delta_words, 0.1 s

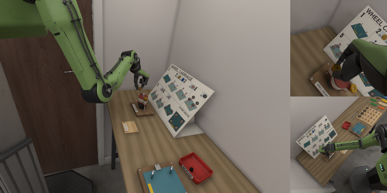R 14 392 837, 0 100 0, 78 0 63, 9, tips 15 31 124, 16 64 125, 6 45 63, -10 42 57. Base. Camera 533, 6 47 88, 99 -12 0

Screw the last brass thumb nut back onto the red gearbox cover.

R right 14 down 3 away 6 cw 1 close 9t501511498i501490497m500500500r500500500 B500500500
